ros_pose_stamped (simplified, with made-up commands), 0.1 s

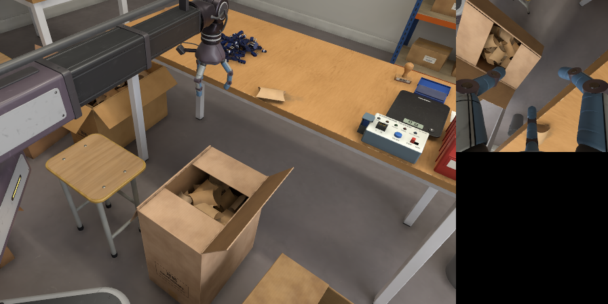R 578 606 798, -1 0 -100, 63 78 -1, 97, tips 0 -57 147, 49 28 147, -49 28 147. Camera 431 -339 1392, 18 71 -68, 98 -17 7
pose: {position: {x: 0.5775, y: 0.6063, z: 0.7985}, orientation: {x: -0.333, y: -0.943, z: 0.001, w: 0.004}}
gripper: {position: 0.0973}
thumb: {thumb_x: 0.0000, thumb_y: -0.0570, thumb_z: 0.1466}
index: {index_x: 0.0489, index_y: 0.0283, index_z: 0.1465}
middle: {middle_x: -0.0488, middle_y: 0.0283, middle_z: 0.1466}

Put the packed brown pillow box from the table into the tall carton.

pose: {position: {x: 0.6466, y: 0.5994, z: 0.7983}, orientation: {x: -0.382, y: -0.924, z: 0.001, w: -0.001}}
gripper: {position: 0.0976}
thumb: {thumb_x: 0.0000, thumb_y: -0.0574, thumb_z: 0.1463}
index: {index_x: 0.0492, index_y: 0.0286, index_z: 0.1465}
middle: {middle_x: -0.0491, middle_y: 0.0286, middle_z: 0.1465}
